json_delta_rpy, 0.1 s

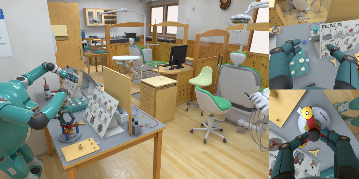R 406 -166 112, 2 0 -100, -91 42 -2, 33, tips 0 -26 145, 12 25 147, -12 25 147. L 484 215 314, 82 -5 -57, -3 -100 5, 73, tips 0 46 145, 12 -45 147, -12 -44 147. Base. Camera 549 -1422 801, 26 90 -35, 96 -28 -1

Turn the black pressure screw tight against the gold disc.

{"right": {"rotation": {"roll": -0.6, "pitch": 0.2, "yaw": 12.7}}}
